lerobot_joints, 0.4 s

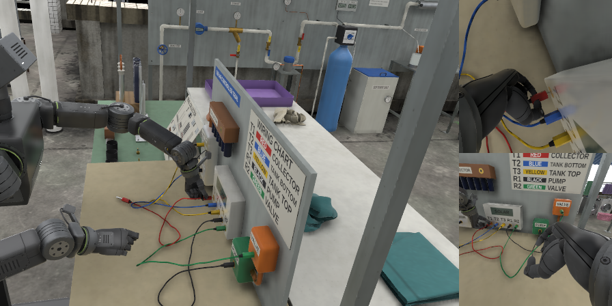R joints 113 122 -115 142 -99 34 -137, 372 -308 190, 29 60 -74, 96 -20 21, 15, tips 14 20 91, 14 59 91, 6 36 62, -8 34 55, -18 33 50. L joints 84 14 -96 63 -103 64 -19, 666 11 72, 43 -65 -63, 3 -69 72, 3, tips 14 -27 91, 15 -48 91, 6 -38 52, -8 -36 47, -18 -35 43. Torso joints 675. Base. Camera 377 -1122 879, 27 85 -46, 96 -25 10
{"right_j1.pos": 112.9, "right_j2.pos": 121.6, "right_j3.pos": -115.2, "right_j4.pos": 141.6, "right_j5.pos": -98.5, "right_j6.pos": 33.9, "right_j7.pos": -137.4, "right_grip.pos": 19, "right_thumb_x.pos": 14.4, "right_thumb_y.pos": 19.8, "right_thumb_z.pos": 90.7, "right_index_x.pos": 14.1, "right_index_y.pos": 58.9, "right_index_z.pos": 91.4, "right_middle_x.pos": 5.5, "right_middle_y.pos": 36.2, "right_middle_z.pos": 62.2, "right_ring_x.pos": -8.3, "right_ring_y.pos": 34.2, "right_ring_z.pos": 55.2, "right_little_x.pos": -18.1, "right_little_y.pos": 32.9, "right_little_z.pos": 50.3, "left_j1.pos": 84.0, "left_j2.pos": 13.5, "left_j3.pos": -96.4, "left_j4.pos": 62.6, "left_j5.pos": -103.2, "left_j6.pos": 63.9, "left_j7.pos": -18.7, "left_grip.pos": 4, "left_thumb_x.pos": 13.6, "left_thumb_y.pos": -27.2, "left_thumb_z.pos": 90.5, "left_index_x.pos": 15.4, "left_index_y.pos": -48.1, "left_index_z.pos": 91.3, "left_middle_x.pos": 5.7, "left_middle_y.pos": -37.5, "left_middle_z.pos": 52.5, "left_ring_x.pos": -8.1, "left_ring_y.pos": -35.8, "left_ring_z.pos": 46.7, "left_little_x.pos": -18.2, "left_little_y.pos": -35.0, "left_little_z.pos": 42.6, "t1.pos": 675.4, "forward.pos": 0.0, "left.pos": 0.0, "turn_left.pos": 0.0}

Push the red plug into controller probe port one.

{"right_j1.pos": 112.9, "right_j2.pos": 121.3, "right_j3.pos": -115.3, "right_j4.pos": 141.4, "right_j5.pos": -98.7, "right_j6.pos": 33.8, "right_j7.pos": -137.2, "right_grip.pos": 18, "right_thumb_x.pos": 14.5, "right_thumb_y.pos": 19.5, "right_thumb_z.pos": 90.8, "right_index_x.pos": 13.6, "right_index_y.pos": 59.4, "right_index_z.pos": 91.6, "right_middle_x.pos": 5.6, "right_middle_y.pos": 36.2, "right_middle_z.pos": 61.5, "right_ring_x.pos": -8.3, "right_ring_y.pos": 34.2, "right_ring_z.pos": 55.3, "right_little_x.pos": -17.9, "right_little_y.pos": 32.9, "right_little_z.pos": 50.4, "left_j1.pos": 83.8, "left_j2.pos": 11.6, "left_j3.pos": -95.9, "left_j4.pos": 58.0, "left_j5.pos": -102.2, "left_j6.pos": 63.7, "left_j7.pos": -21.6, "left_grip.pos": 0, "left_thumb_x.pos": 17.7, "left_thumb_y.pos": -50.1, "left_thumb_z.pos": 75.5, "left_index_x.pos": 20.4, "left_index_y.pos": -27.1, "left_index_z.pos": 75.3, "left_middle_x.pos": 5.7, "left_middle_y.pos": -37.6, "left_middle_z.pos": 53.2, "left_ring_x.pos": -8.2, "left_ring_y.pos": -35.7, "left_ring_z.pos": 46.6, "left_little_x.pos": -17.6, "left_little_y.pos": -34.3, "left_little_z.pos": 43.5, "t1.pos": 675.5, "forward.pos": 0.1, "left.pos": 0.0, "turn_left.pos": 0.0}
